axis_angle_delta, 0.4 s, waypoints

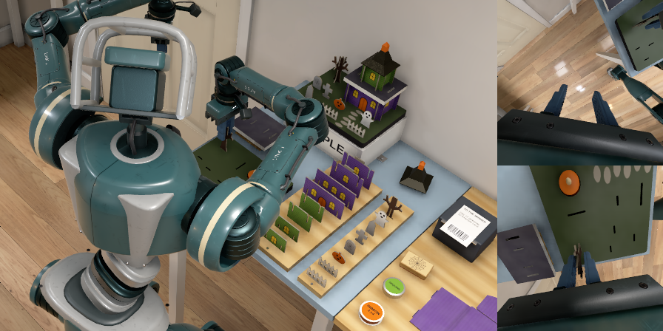R 456 84 65, 0 -1 -100, -99 14 0, 16. L 470 314 198, 0 -1 -100, -82 -57 1, 48. Base. Camera -681 -666 1320, 61 36 -71, 58 -81 9

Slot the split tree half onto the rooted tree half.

right position: 0.2 -1.2 6.4
left position: 0.0 0.0 0.0
base: 0.0 0.0 0.0
